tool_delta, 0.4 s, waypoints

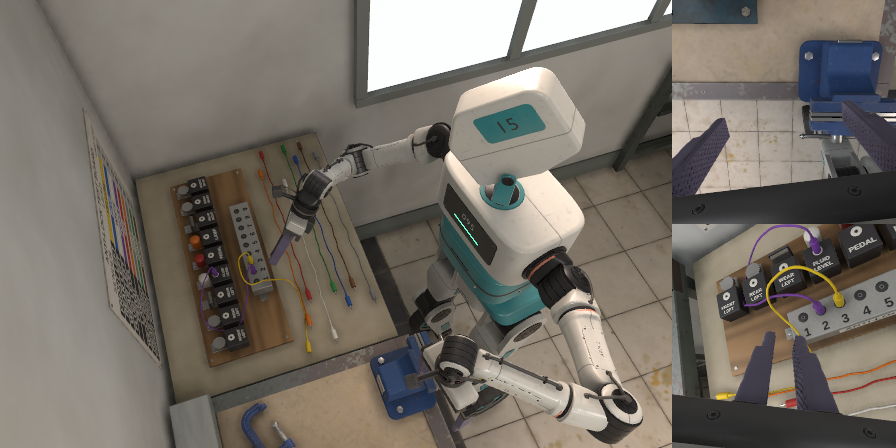R -200 1413 788, -48 80 -35, 8 45 89, 21. L 197 1296 369, 0 100 0, -45 0 89, 128. Base. Camera 1576, -2 85 53, 100 2 0

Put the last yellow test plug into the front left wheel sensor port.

R457462514494472550500 L500500500500500500500 B500500500
